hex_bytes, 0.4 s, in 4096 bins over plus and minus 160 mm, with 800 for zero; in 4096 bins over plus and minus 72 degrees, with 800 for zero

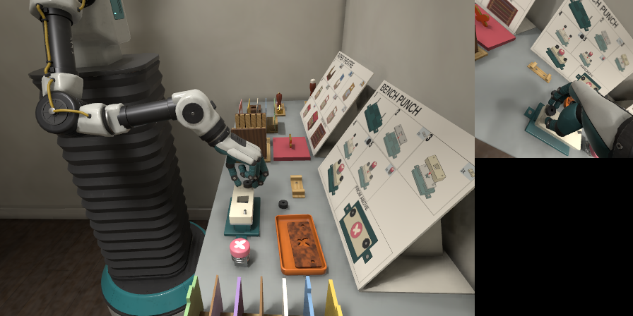R -3 390 606, -1 100 -1, 100 1 -5, 26, tips 15 27 124, 24 68 126, 7 67 125, -10 41 64, -22 39 57. Base. Camera 460, -3 47 88, 100 7 0

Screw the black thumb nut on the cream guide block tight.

7F77FA7FD80F8013D2C007FF80F80C8007DB8008007DA7FF8007F1802800800800800800800
